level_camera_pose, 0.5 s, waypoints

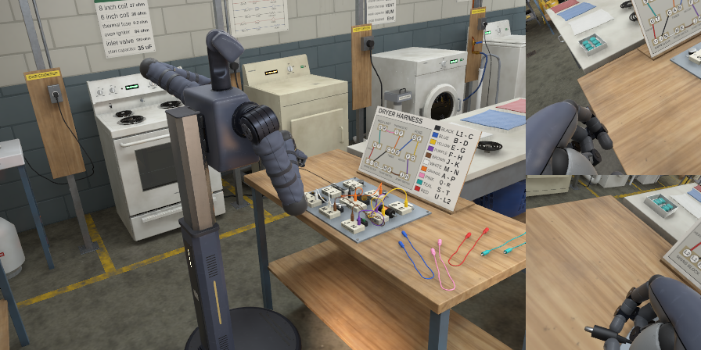R 68 758 1864, -13 98 13, 66 -1 75, 1, tips 18 35 106, 19 56 108, 7 45 63, -10 42 56, -22 41 51. L -159 593 2142, 12 94 -32, -94 0 -35, 14, tips 17 -27 106, 17 -67 108, 6 -44 74, -10 -40 66, -22 -39 60. Base. Camera 865, -3 38 92, 100 8 0
R517690716487598513566499575001t500500500i500500500m500500500r500500500l500500500 L460648786512594468406500465014t500500500i500500500m500500500r500500500l500500500 B500500500

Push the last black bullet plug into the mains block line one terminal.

R525679706525595482561498579000t503523485i505479484r499500500l500500501 Ll501500500
